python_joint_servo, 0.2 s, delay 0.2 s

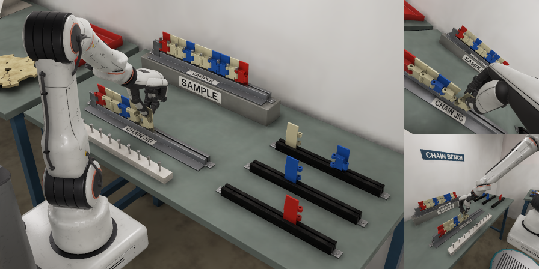R joints -33 1 132 -71 24 81, 528 237 104, 9 2 -100, 99 6 9, 0, tips 20 55 176, 34 76 178, 9 75 178, -14 61 79, -31 59 72. Torso joints 516. Base. Camera -471 -874 1097, 60 53 -60, 65 -76 -2
arm.servo_j([-0.573, 0.011, 2.300, -1.244, 0.419, 1.408])
arm.gripper.move(0.000)
arm.move_thumb(0.020, 0.055, 0.176)
arm.move_index(0.034, 0.076, 0.178)
arm.move_middle(0.009, 0.075, 0.178)
arm.move_ring(-0.014, 0.061, 0.079)
arm.move_little(-0.031, 0.059, 0.072)
torso.move(0.516)
base.move(0.000, 0.000, 0.000)

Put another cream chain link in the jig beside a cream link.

arm.servo_j([-0.598, 0.022, 2.282, -1.239, 0.442, 1.407])
arm.move_thumb(0.019, 0.066, 0.172)
arm.move_index(0.033, 0.073, 0.177)
arm.move_middle(0.009, 0.068, 0.175)
arm.move_ring(-0.015, 0.061, 0.079)
